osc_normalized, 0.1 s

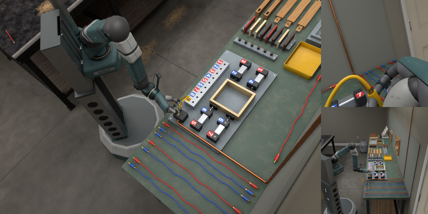R 391 -398 958, 84 -25 -49, -18 -97 18, 1, tips 18 35 105, 19 58 107, 6 45 63. Base. Camera 338 -1013 2100, -4 50 -87, 96 -22 -16

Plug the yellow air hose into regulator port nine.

[0.000, 0.000, 0.000, 0.000, 0.000, 0.000, 1.00, 0.000, 0.000, 0.000, 0.000, 0.000, 0.000, 0.000, 0.000, 0.000, 0.000, 0.000, 0.000]
